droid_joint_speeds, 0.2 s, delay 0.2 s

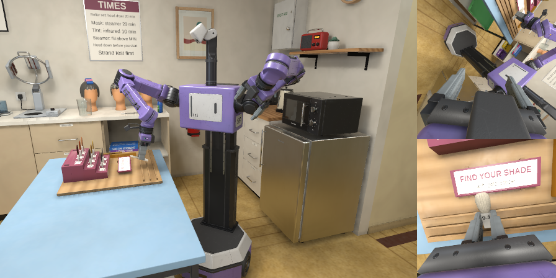R joints 125 43 44 123 68 79 95, 439 -204 69, 14 -17 -98, -71 -70 2, 21. L joints 150 47 26 74 44 -143 48, 450 325 357, -39 -58 -72, -19 -71 67, 94. Torso joints 742. Base. Camera 1437 611 516, -88 -40 -27, -41 91 1

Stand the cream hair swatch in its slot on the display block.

[0.18, -0.48, -0.57, 0.13, -0.76, 0.40, 0.54, 1.00, 0.00, 0.00, 0.00, 0.00, 0.00, 0.00, 0.00, 0.00, 0.000, 0.000, 0.000, 0.00]
